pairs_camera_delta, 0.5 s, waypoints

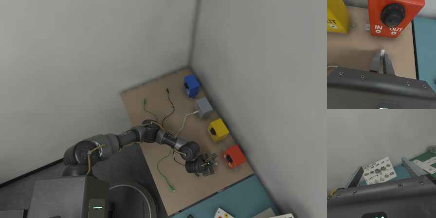R 134 762 399, 98 -16 12, 19 93 -30, 110. L 285 316 1117, 63 18 75, 26 87 -42, 11. Base. Camera 1200, -3 -43 -90

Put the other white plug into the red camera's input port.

R: position x=+0 y=+0 z=+0 | L: position x=+1 y=-9 z=+6 rotation rx=-0.1 ry=-3.8 rz=-8.0 grip=-11 | base forward=+0 left=+0 turn_left=+0.0
